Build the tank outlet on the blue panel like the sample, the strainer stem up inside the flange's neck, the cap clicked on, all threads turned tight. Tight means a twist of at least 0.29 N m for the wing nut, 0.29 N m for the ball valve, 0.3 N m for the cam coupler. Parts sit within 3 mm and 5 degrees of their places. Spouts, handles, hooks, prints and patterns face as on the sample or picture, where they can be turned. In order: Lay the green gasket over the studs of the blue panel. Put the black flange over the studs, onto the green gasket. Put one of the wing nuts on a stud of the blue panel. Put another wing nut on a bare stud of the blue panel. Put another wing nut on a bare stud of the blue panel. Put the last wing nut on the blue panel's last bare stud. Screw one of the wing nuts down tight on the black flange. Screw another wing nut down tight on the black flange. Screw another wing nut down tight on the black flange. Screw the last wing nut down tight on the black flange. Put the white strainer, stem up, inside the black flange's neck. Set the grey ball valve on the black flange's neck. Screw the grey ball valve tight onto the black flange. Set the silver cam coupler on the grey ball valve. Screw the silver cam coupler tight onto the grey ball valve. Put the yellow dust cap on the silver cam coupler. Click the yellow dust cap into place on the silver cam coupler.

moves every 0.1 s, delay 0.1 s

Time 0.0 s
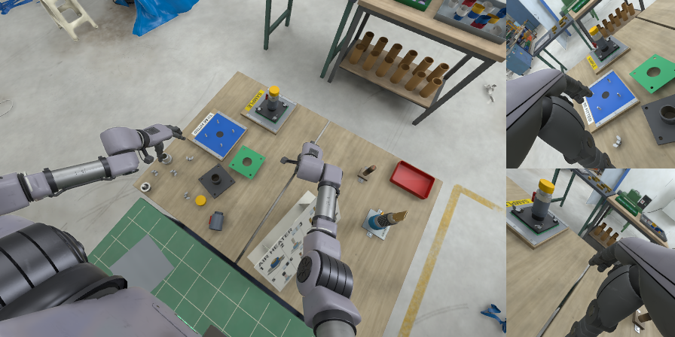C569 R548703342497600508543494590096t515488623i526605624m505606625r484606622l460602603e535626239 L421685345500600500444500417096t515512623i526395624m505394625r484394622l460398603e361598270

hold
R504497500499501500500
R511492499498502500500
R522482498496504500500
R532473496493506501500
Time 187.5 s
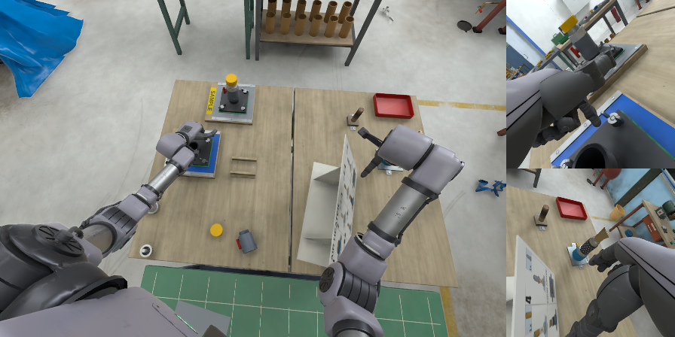C569 R590652314496599488580511559096t515488623i526605624m505606625r484606622l460602603e547632234 L441717372507598520468521408000t583418567i521451624m505463570r489466565l474467560e409646267

L506508505
L505503505
L507501503
L509501502
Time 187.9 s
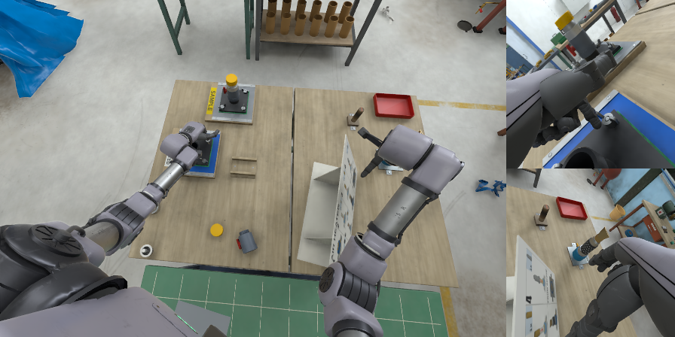C569 R590652314496599488580511559096t515488623i526605624m505606625r484606622l460602603e547632234 L443719374507598520468521408000t583418567i520456622m505463570r489466565l474467560e413647270

L512501500t499500500
L515501499
L518501498t498500500
L521501498t498499500
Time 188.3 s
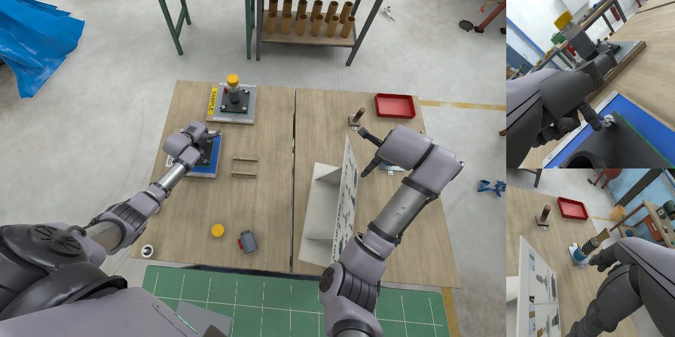C569 R589652315495599488580511559096t515488623i526605624m505606625r484606622l460602603e547632234 L444719374506598520468520408000t582418567i520458620m505463570r489466565l474467560e415647270

L524501497t498499500
L524502497
Lt502501500
L524502496t503501500
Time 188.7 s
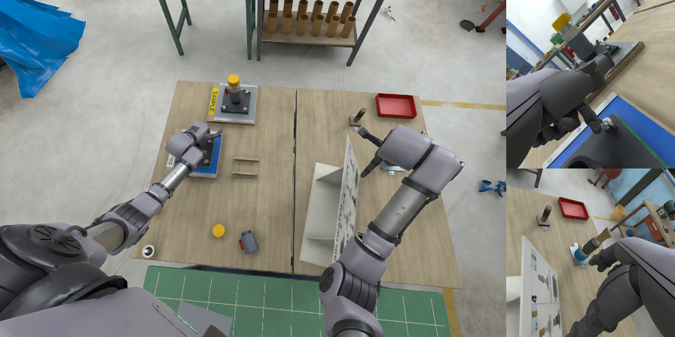C569 R587654316495599488580511559096t515488623i526605624m505606625r484606622l460602603e545634235 L443720375504598520467520408000t580417567i520463618m505463570r489466565l474467560e415649270

hold
hold
L512501498499499498500
L503500500499499499500
L501494501500499500500
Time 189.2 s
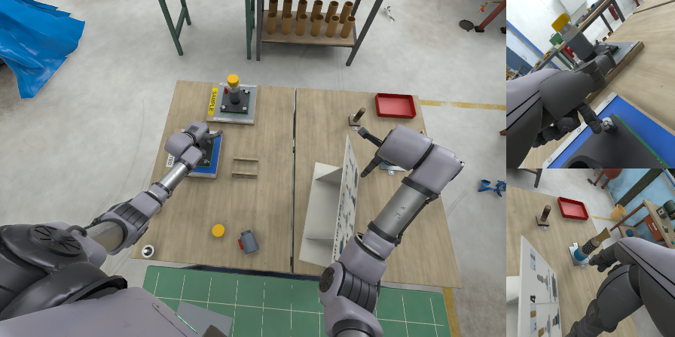C569 R587653316495599488580511559096t515488623i526605624m505606625r484606622l460602603e545633235 L443720375504598519467519408000t583418567i520463618m505463570r489466565l474467560e414648270

L502487501
L504482502
L503482502500500500500
L500490500
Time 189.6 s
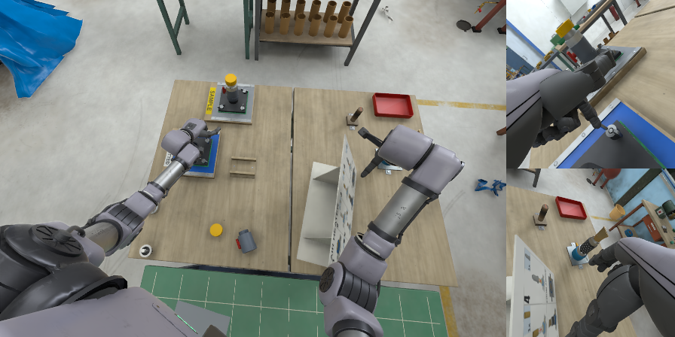C569 R590652315496599488580511559096t515488623i526605624m505606625r484606622l460602603e547632234 L445714375504598520467520408000t583418567i520453623m505463570r489466565l474467560e413647269

L499496500
hold
hold
hold
hold
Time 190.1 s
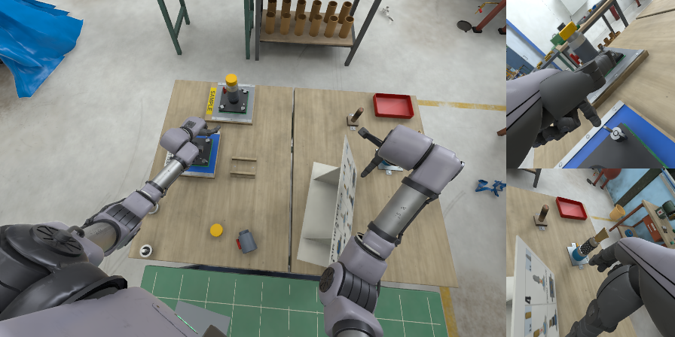C569 R590652314496599488580511559096t515488623i526605624m505606625r484606622l460602603e547632234 L445712375504598519467519408000t583418567i521451624m505463570r489466565l474467560e411646269

hold
L499500500
hold
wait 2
L494503495500493500500
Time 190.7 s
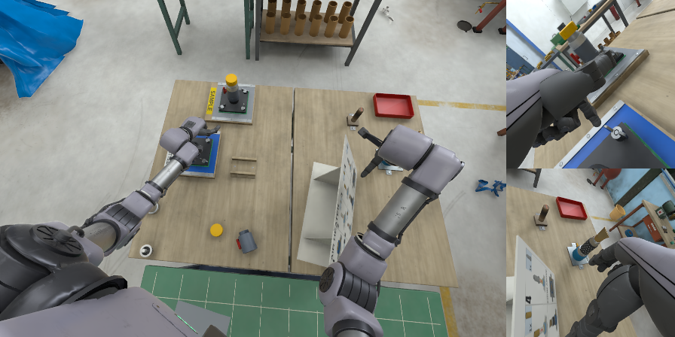C569 R590652314496599488580511559096t515488623i526605624m505606625r484606622l460602603e547632234 L444712375504598519467519408000t583418567i521451624m505463570r489466565l474467560e411646269

L488505491500486499500
L491505491500483499500
L497502496501482499500
L502501499501482499500
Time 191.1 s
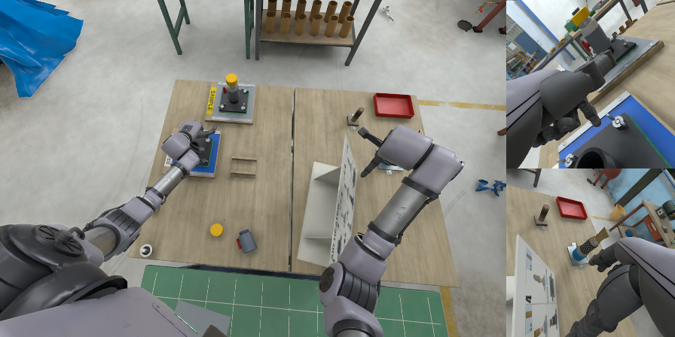C569 R590652314496599488580511559096t515488623i526605624m505606625r484606622l460602603e547632234 L441713372501598520485520403000t583418567i521451624m505463570r489466565l474467560e411647266

L502503499501483499500t499500500
L501509499500483500500
L501513500500483500500
L504514501501482499500t498499500
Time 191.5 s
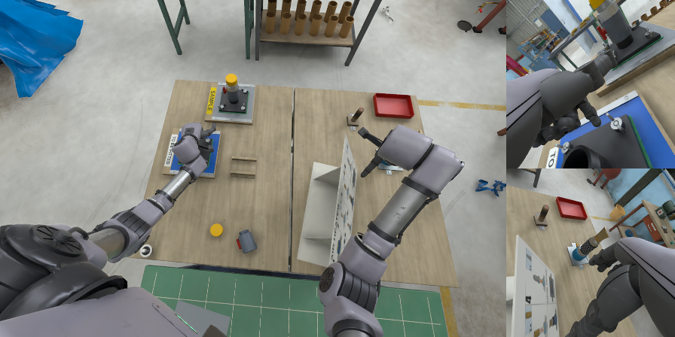C569 R590652314496599488580511559096t515488623i526605624m505606625r484606622l460602603e547632234 L441716372497598520510520403000t582418567i521451624m505463570r489466565l474467560e417649265

L506512503501484499500
L506508504500489500500
L505502505t499500500
L504500504t502501500
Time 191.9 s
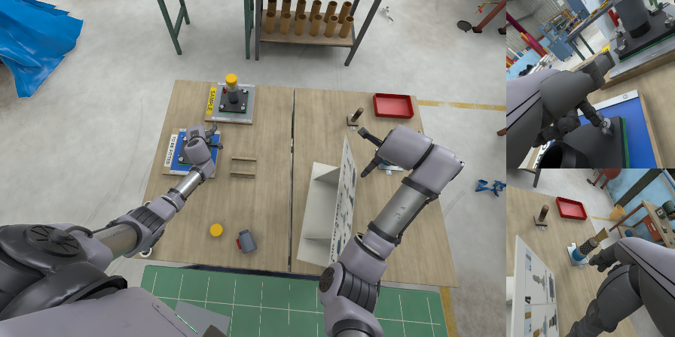C569 R590652314496599488580511559096t515488623i526605624m505606625r484606622l460602603e546632234 L443720373494598520528521406000t580417567i521452623m505463570r489466565l474467560e426650268

L506500503t503501500
L508500503
L510499503
L512499504
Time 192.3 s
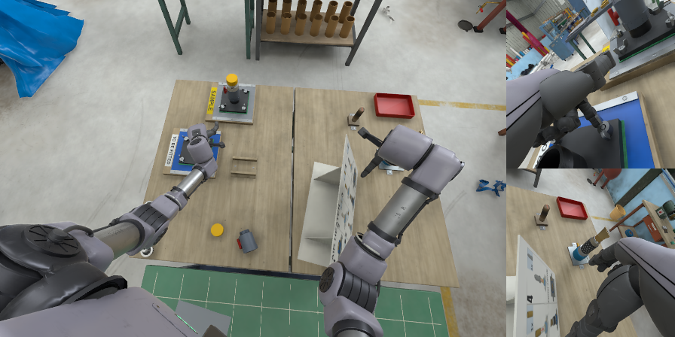C569 R589652314496599488580511559096t515488623i526605624m505606625r484606622l460602603e547632234 L444720374493598519528521406000t583418567i520453623m505463570r489466565l474467560e428649270

L514499504
L517499505
L519499505
L519499505501501498500
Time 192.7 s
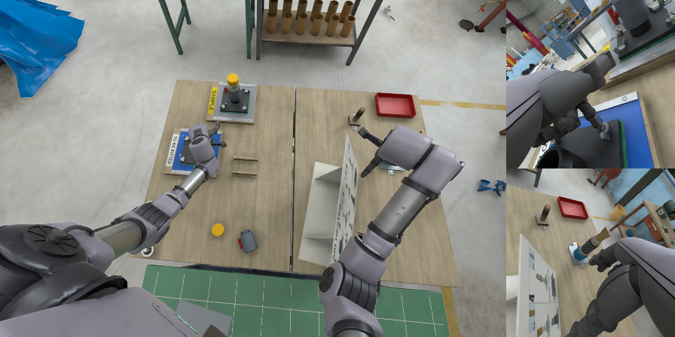C569 R589652314495599488580511559096t515488623i526605624m505606625r484606622l460602603e547632234 L445720374492598519528521406000t583418567i520454622m505463570r489466565l474467560e430649271

hold
hold
hold
L508498502
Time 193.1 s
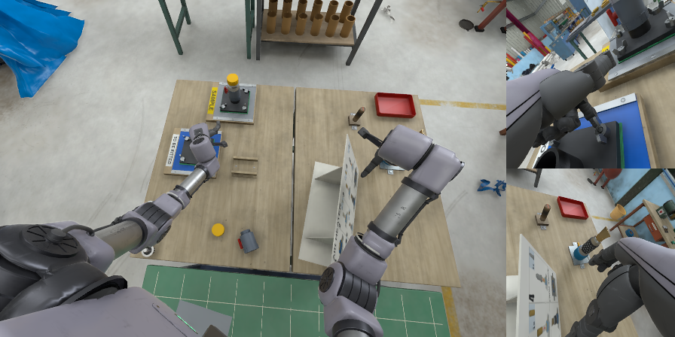C569 R589652314495599488580511559096t515488623i526605624m505606625r484606622l460602603e547632234 L445720374492598519529521406000t583418567i520454623m505463570r489466565l474467560e431649271

L502498500
L499497498
L497493499
L496485500
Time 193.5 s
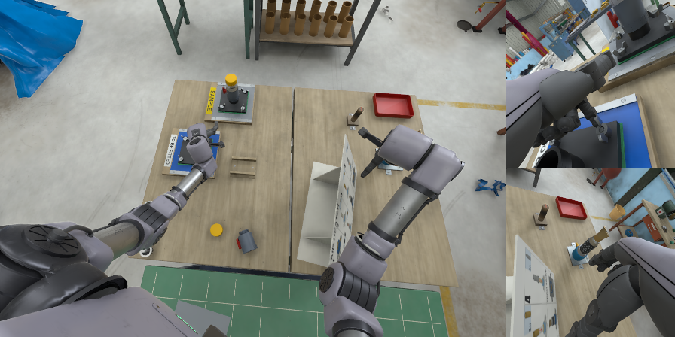C569 R590652314496599488580511559096t515488623i526605624m505606625r484606622l460602603e547632234 L444720374494598520528521406000t583418567i521452623m505463570r489466565l474467560e428649270

L495480500
L497481500
L499487499
hold
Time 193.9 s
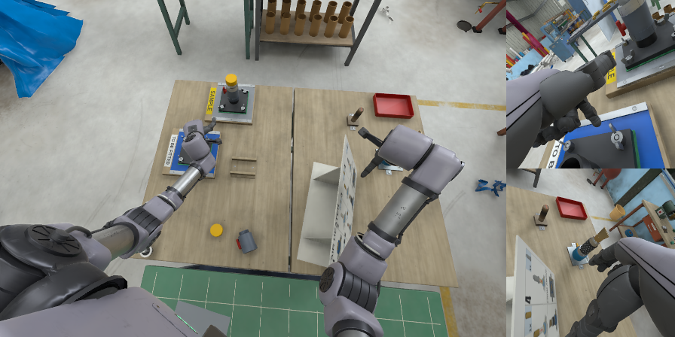C569 R590652314496599488580511559096t515488623i526605624m505606625r484606622l460602603e547632234 L443712374494598520528521406000t583418567i521451624m505463570r489466565l474467560e424649267

L500498500
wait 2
Lt501507508i501487502m500494503r499494500l499495499
Lt497523525i502476502
Lt484537540i502480501r500495501l499497500
